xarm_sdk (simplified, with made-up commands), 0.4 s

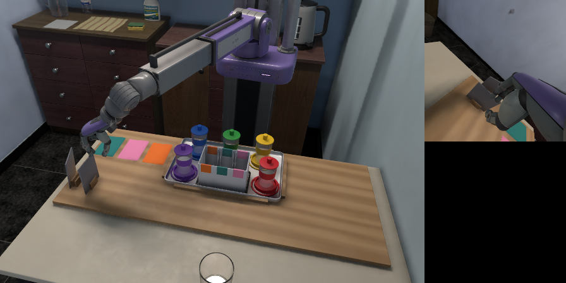R 807 -312 992, 1 1 -100, 18 -98 -1, 24, tips 15 28 122, 24 67 123, 6 67 123, -8 31 78, -18 32 70. Base. Camera 1499 256 1662, -77 -22 -60, -29 96 2
arm.set_servo_cartesian([807.4, -312.5, 992.0, -179.7, -0.4, 10.5])
arm.set_gripper_position(222)
arm.move_thumb(15.2, 27.7, 122.1)
arm.move_index(23.8, 66.7, 122.7)
arm.move_middle(6.4, 67.4, 122.7)
arm.move_ring(-8.4, 31.0, 78.4)
arm.move_little(-18.1, 32.4, 70.4)
base.move(0.0, 0.0, 0.0)

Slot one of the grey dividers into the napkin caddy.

arm.set_servo_cartesian([822.2, -348.8, 983.3, -180.0, 0.2, 5.0])
arm.move_thumb(15.1, 27.9, 121.5)
arm.move_index(23.8, 66.0, 122.7)
arm.move_middle(6.4, 67.0, 122.9)
arm.move_ring(-8.5, 30.8, 78.3)
arm.move_little(-17.6, 32.9, 70.5)
base.move(-0.1, 0.0, 0.0)
